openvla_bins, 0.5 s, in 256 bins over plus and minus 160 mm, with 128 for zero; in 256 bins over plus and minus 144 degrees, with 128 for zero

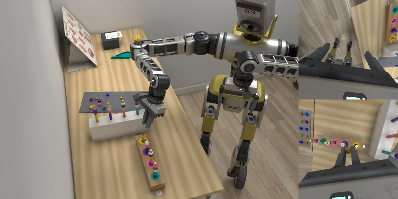R -12 103 1203, -28 83 49, -59 -55 59, 17. L 333 25 1081, 2 72 69, -96 -18 21, 110. Base. Camera 1113, -2 -72 -69

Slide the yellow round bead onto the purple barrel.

130 139 136 128 127 128 26 128 128 128 128 128 128 255 128 128 128
